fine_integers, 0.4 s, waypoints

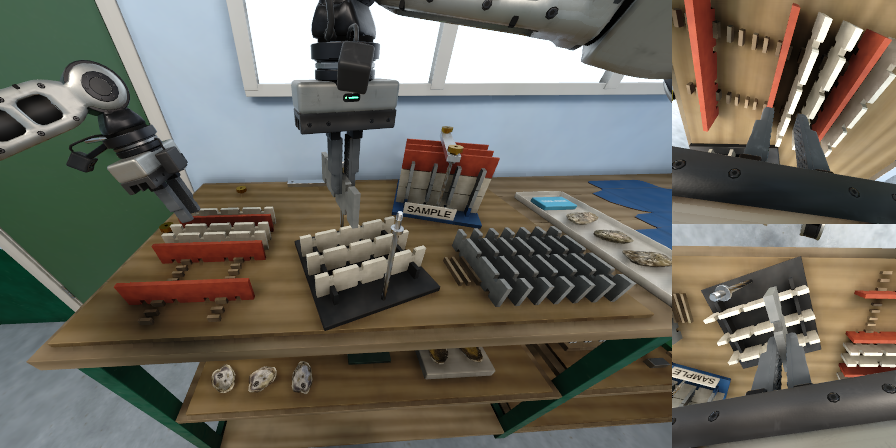R 412 53 1078, -1 0 -100, -44 90 0, 7. L 442 359 981, 6 -23 -97, 97 26 0, 24. Base. Head 10 36. Camera 126 15 1213, 80 14 -58, 17 -99 0
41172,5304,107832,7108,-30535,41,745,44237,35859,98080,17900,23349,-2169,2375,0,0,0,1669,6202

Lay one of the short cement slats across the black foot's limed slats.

40510,8023,99149,8131,-30358,-43,14,45246,39868,94343,18554,23177,-1975,2375,1,-1,0,1516,6196
